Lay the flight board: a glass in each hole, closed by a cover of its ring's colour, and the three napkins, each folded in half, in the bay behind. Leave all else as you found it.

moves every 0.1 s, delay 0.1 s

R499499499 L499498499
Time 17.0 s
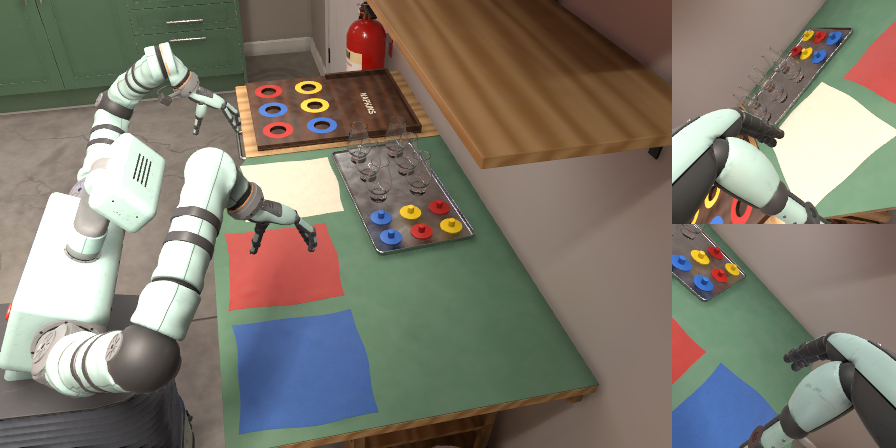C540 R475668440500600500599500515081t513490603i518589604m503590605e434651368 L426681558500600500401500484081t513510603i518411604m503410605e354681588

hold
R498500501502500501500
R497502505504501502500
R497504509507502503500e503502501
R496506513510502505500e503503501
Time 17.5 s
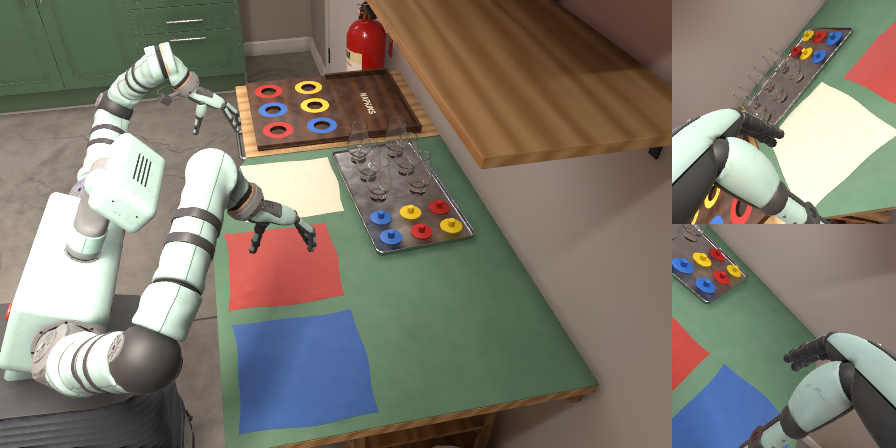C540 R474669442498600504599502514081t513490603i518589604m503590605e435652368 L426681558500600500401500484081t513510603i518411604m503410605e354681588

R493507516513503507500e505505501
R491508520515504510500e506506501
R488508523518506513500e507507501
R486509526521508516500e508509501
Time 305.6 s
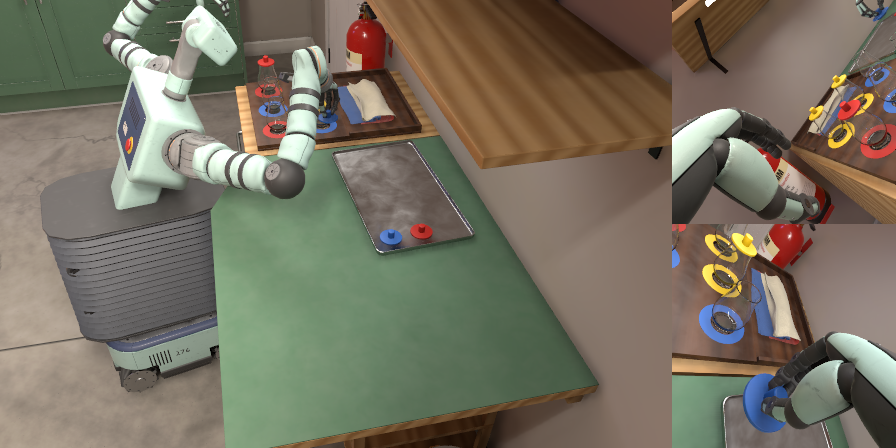C540 R491689599500600500548500587008t513528604i517548606m503550605e473686520 L402675726541591491412542520052t513493605i518429606m504428606e315697723

R476495539500489500500
R476496539501488500500
R476496538501487500500
R475496538501487500500
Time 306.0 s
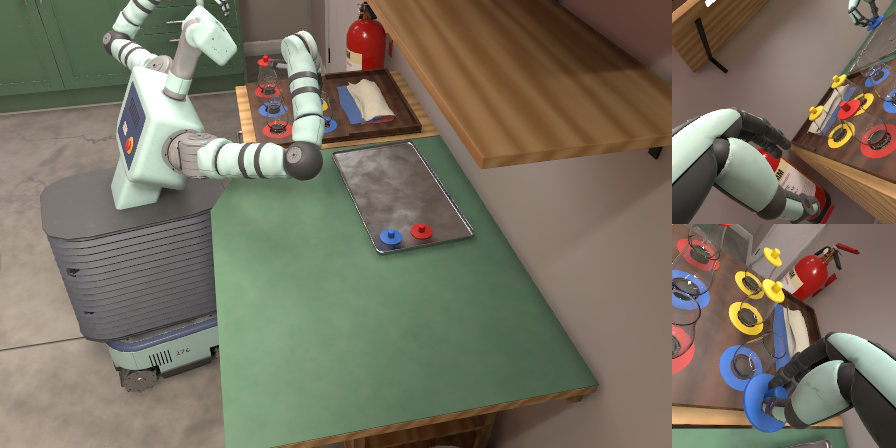C540 R480688617500600499532501595008t513528604i517548606m503550605e481684537 L402675726541591491412542520052t513493605i518429606m504428606e315697723

R475497538501488501500
R474497537501489501500
R473497537501491500500
R473498535501492500500
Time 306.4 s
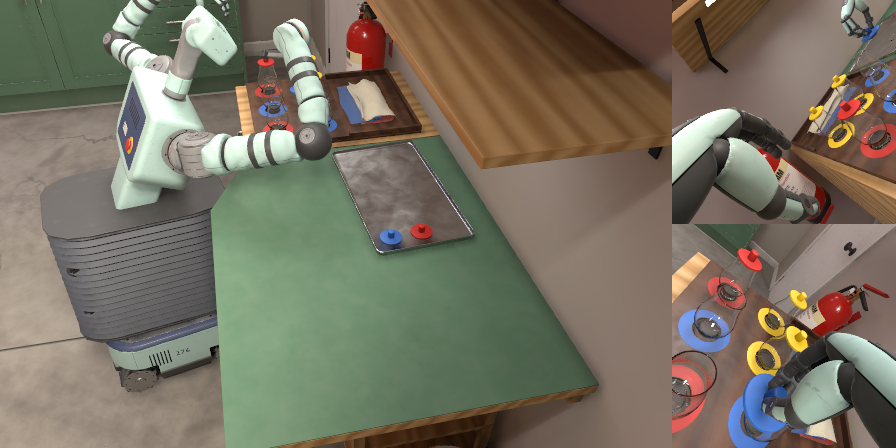C540 R470687635500600499515501599008t513528604i517548606m503550605e485682555 L402675726541591491412542520052t513493605i518429606m504428606e315697723

R474499533501493500500e501502540
R476499530501495500500
R478498526501496500500
R479499522t500511497
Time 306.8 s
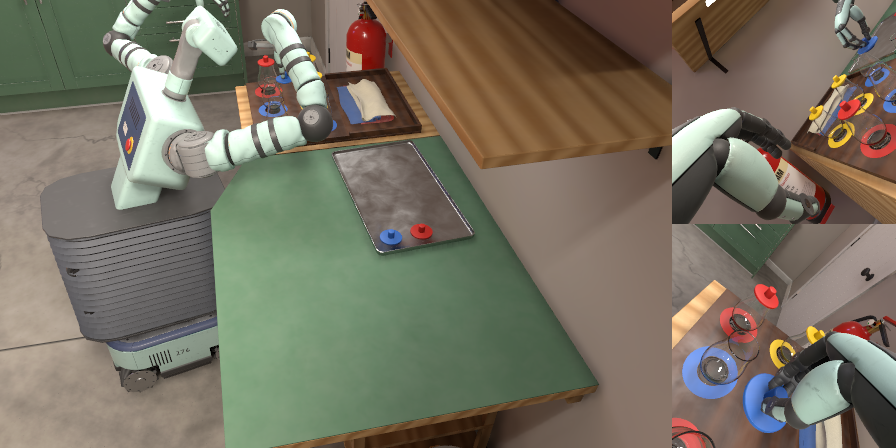C540 R459687650500600499506501600008t513528604i517548606m503550605e484680571 L402675726541591491412542520052t513493605i518429606m504428606e315697723

R482500520501499500500
R484502517
R488505513
R491506509
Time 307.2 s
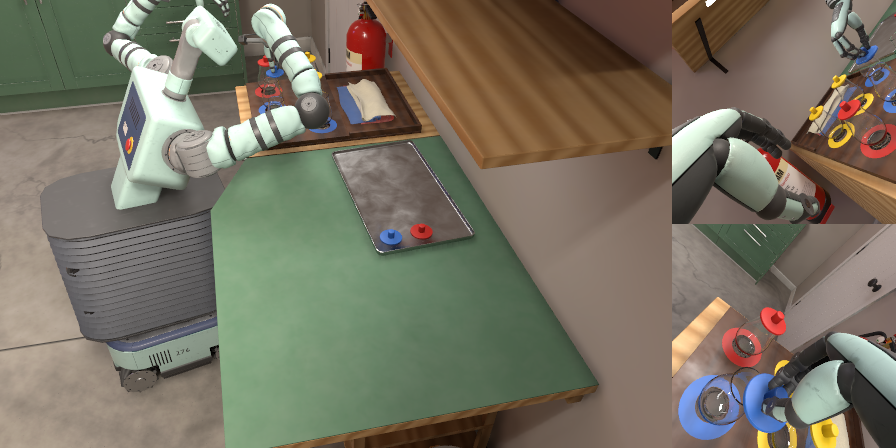C540 R451688659500600500504500600008t512528604i517548606m503550605e482679580 L402675726541591491412542520052t513493605i518429606m504428606e315697723

R492505507
R495503504
hold
hold
